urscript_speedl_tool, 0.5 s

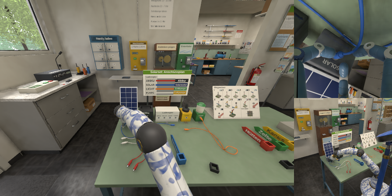R -158 524 647, 0 77 64, -99 8 -10, 31, tips 0 -24 132, 23 13 133, -17 11 131. Base. Camera 1328, 0 45 90, 100 0 0

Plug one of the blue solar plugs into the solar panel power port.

speedl(in_tool([0.019, 0.001, -0.016, 0.00, 0.00, 0.00]), a=5)
rq_move(196)
set_thumb([0.000, 0.002, 0.000])
set_index([-0.006, -0.002, 0.001])
set_middle([-0.005, -0.001, 0.001])
set_base([0.000, 0.000, 0.000])
